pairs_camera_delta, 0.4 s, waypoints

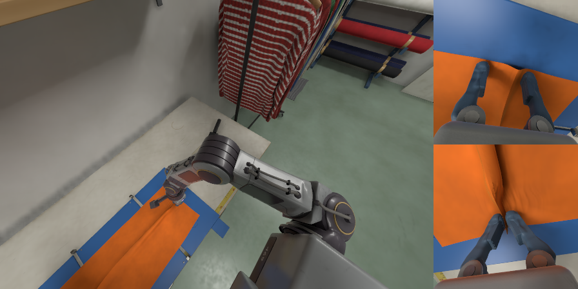R -178 253 639, -16 67 72, -78 -53 32, 2. L -471 584 440, -5 57 82, -78 -53 32, 43. Base. Head -52 59. Camera 1559, 0 -51 -86

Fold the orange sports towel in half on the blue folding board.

R: position x=+1 y=+1 z=+2 rotation rx=+0.0 ry=+0.0 rz=+0.0 grip=-2 | L: position x=-3 y=-1 z=+3 rotation rx=+0.0 ry=+0.4 rz=-0.2 grip=+12
